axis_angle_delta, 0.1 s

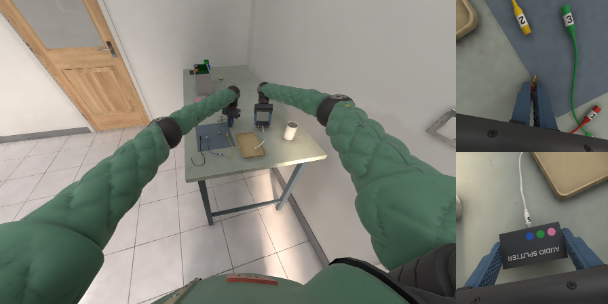R 935 -349 36, -57 9 -82, 16 99 0, 80. L 972 -141 14, -10 8 -99, 63 78 0, 7. Camera 148 -15 621, 69 -9 -72, -14 -99 0

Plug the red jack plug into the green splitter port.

right position: 0.0 -0.1 0.0; gripper: 7.0
left position: -0.1 -0.1 -0.1; rotation: -0.95 0.32 -0.02 0.4; gripper: 1.5
